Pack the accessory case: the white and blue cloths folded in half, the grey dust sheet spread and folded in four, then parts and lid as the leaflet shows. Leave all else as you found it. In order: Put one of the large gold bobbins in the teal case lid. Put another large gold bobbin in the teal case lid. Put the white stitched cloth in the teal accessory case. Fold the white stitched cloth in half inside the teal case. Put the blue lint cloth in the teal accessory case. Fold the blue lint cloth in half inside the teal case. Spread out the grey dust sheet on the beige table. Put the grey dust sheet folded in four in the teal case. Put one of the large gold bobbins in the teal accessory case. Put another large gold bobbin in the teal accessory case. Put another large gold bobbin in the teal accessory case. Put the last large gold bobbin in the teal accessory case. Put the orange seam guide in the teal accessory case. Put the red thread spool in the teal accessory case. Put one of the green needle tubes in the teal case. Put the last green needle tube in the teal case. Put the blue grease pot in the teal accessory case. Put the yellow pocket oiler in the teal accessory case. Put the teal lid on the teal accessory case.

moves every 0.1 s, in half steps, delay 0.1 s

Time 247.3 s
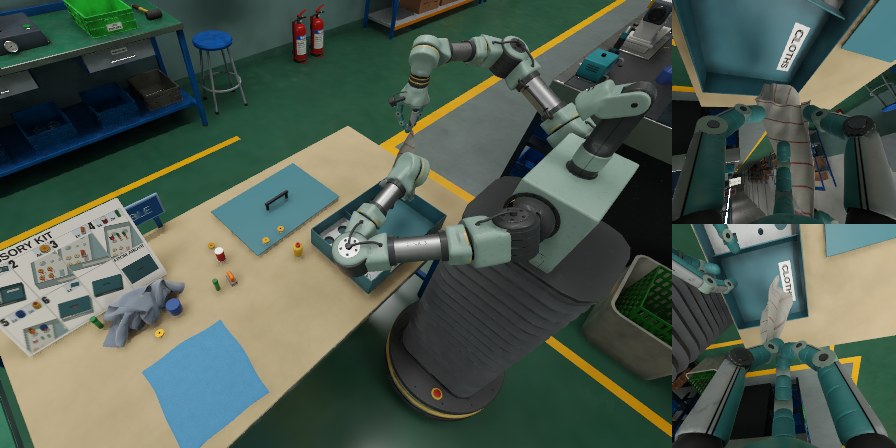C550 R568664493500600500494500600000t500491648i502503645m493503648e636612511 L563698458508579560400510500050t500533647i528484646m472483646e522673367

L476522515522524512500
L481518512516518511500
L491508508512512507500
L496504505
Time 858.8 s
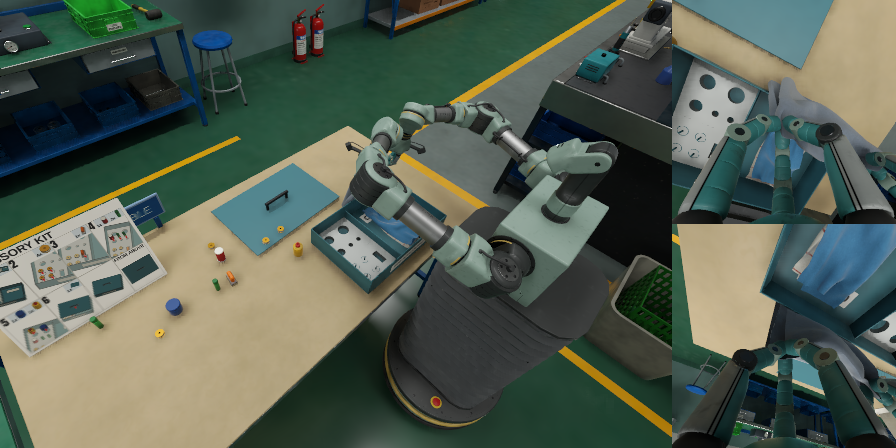C550 R561712507482596521427501432000t500497647i506504647m490508646e639666514 L536712481479596519479476595001t500507646i507494646m492493645e533645402

R531522471493500493500 L529522472493500493500
R529522472493500493500 L528522470493500493500
R529522472493500493500 L531522471493502493500
R529522472493500493500 L530522469494500494500
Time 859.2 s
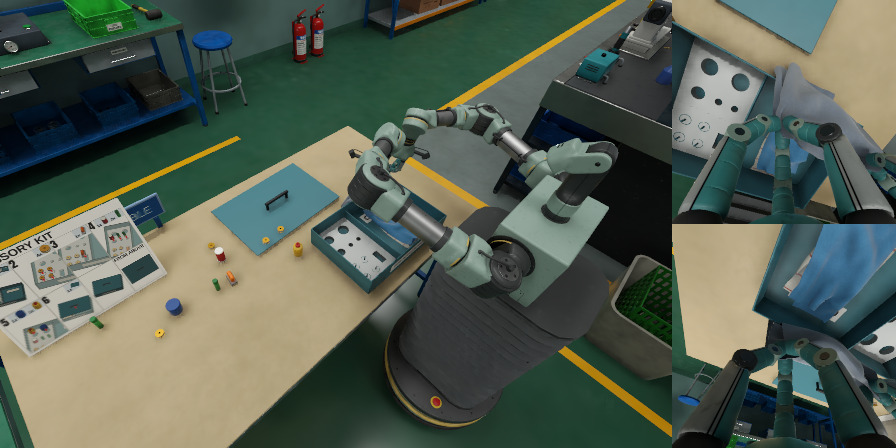C550 R566716502486598517427501432000t500497647i506504647m490508646e641668515 L540716477483597515479481596001t500507646i507494646m492493645e531646401

R528522470493500493500 L531522471494500494500
R528522470494500494500 L529522472494500494500
R528520473494500494500 L528520473494500494500
R528520473494500494500 L528520473494500494500
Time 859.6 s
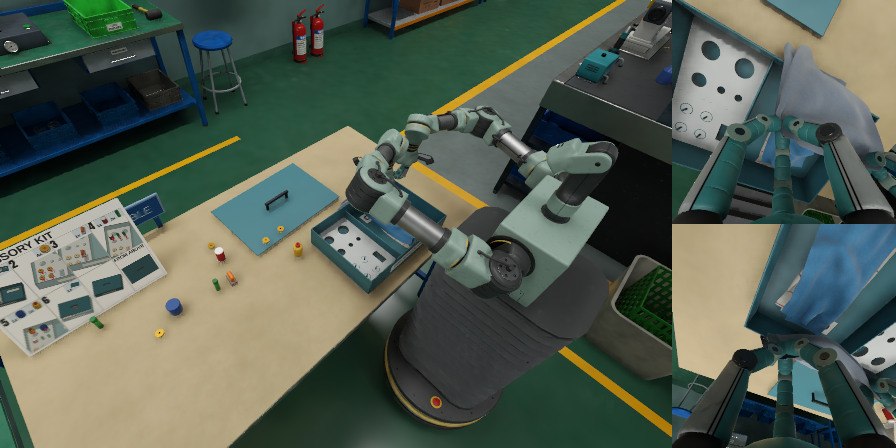C550 R571720497490599513427502432000t500497647i506504647m490508646e642671516 L545721472486598512478485596001t500507646i507494646m492493645e530648400

R526520474494500494500 L526518474494500494500
R526520474495500496500 L526518474494500494500
R525518477495500496500 L524518475
R525518477495500496500 L526518474495500496500
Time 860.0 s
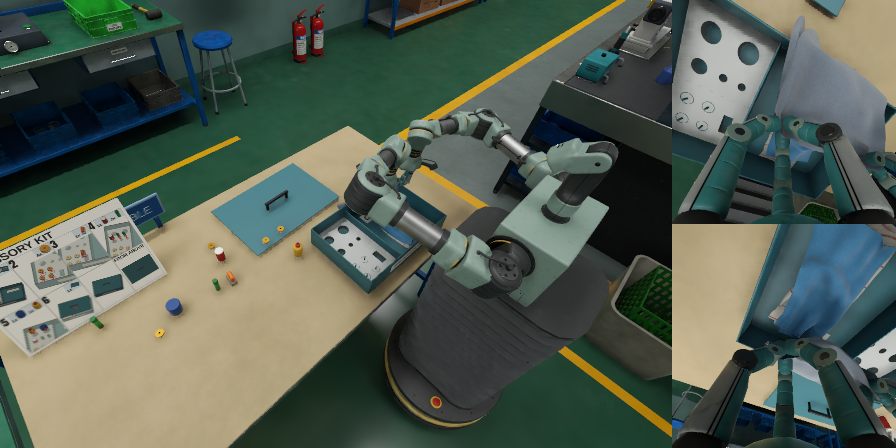C550 R575724493493599510427501432000t500497647i506504647m490508646e643674516 L549724467489599509478489597001t500507646i507494646m492493645e529650399

R525518477 L524518475495500496500
R526518474497500495500 L524518475495500496500
R524516475497500495500 L524518475497500495500
R524516475497500495500 L525518477497500495500
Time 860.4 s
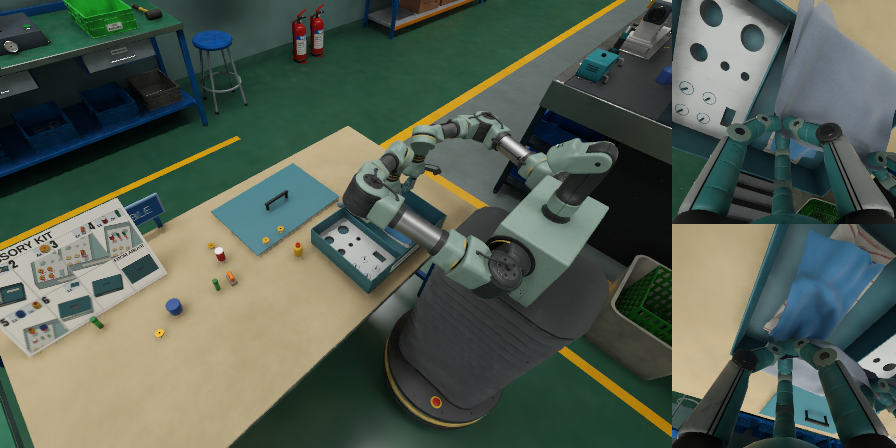C550 R579728489495600508427501432000t500497647i506504647m490508646e644676517 L553728463491599506478492597001t500507646i507494646m492493645e528651398

R523516476495500496500 L524516478497500495500
R520514480 L520514480
R518512484496500498500 L517512482496500498500
R513508487 L515508486
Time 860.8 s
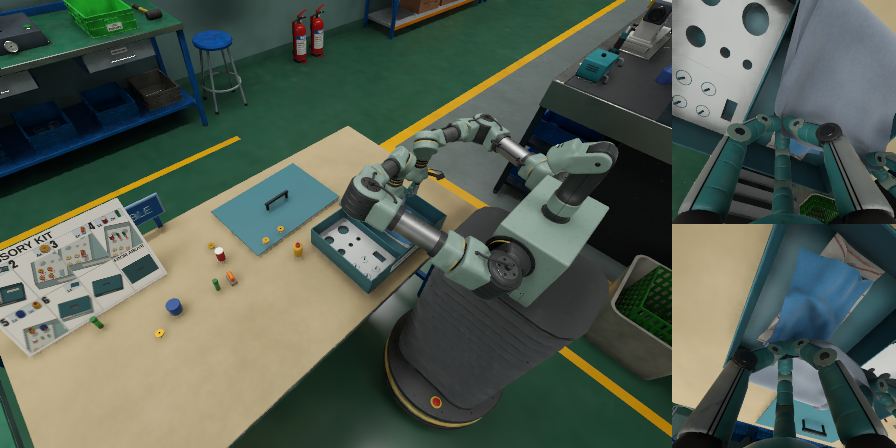C550 R583731485497600505427501432000t500497647i506504647m490508646e645679517 L557731460494600504477495597001t500507646i507494646m492493645e528653398

R511506491499500498500 L511504491
hold
R504500495 L504500495
hold
